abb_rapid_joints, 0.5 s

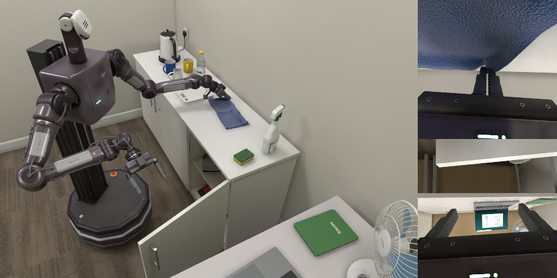R joints 13 60 -38 131 11 -86 72, 508 -290 876, 71 -41 -57, 50 87 0, 110. L joints 19 29 26 66 -16 -47 23, 608 647 762, 61 41 -67, -56 83 0, 4. Torso joints 626. Camera 952 -1010 1802, -21 74 -64, 96 29 2
T_ROB_R: MoveAbsJ [13.3,59.7,-37.7,130.9,10.7,-86.4,72.0], vmax, fine, tool0;
T_ROB_R: g_MoveTo 110.0;
T_ROB_L: MoveAbsJ [18.8,28.9,25.8,66.4,-16.5,-46.6,23.4], vmax, fine, tool0;
T_ROB_L: g_MoveTo 3.5;
Set_torso [626.0];

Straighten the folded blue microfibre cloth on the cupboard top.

T_ROB_L: MoveAbsJ [18.8,28.9,25.7,66.4,-16.3,-46.5,23.4], vmax, fine, tool0;
T_ROB_L: g_MoveTo 34.8;
